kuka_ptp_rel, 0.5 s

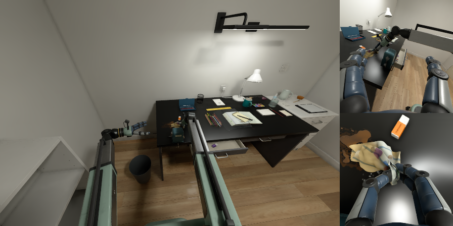R joints 7 84 266 9 -52 62, 857 -238 777, 53 6 -85, 28 -95 11, 0, tips 0 -7 147, 12 4 147, -12 4 149. L joints 16 83 146 86 -94 7, 641 91 973, 21 -97 -7, -94 -22 25, 126, tips 0 75 145, 12 -74 147, -12 -74 147. Torso joints 549. Camera 47 -10 1535, 80 -9 -60, -11 -99 0

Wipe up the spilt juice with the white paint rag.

R: PTP_REL {A1 1.82, A2 0.90, A3 -3.6, A4 -0.16, A5 -1.68, A6 1.36}
R: GRIP(0.2)
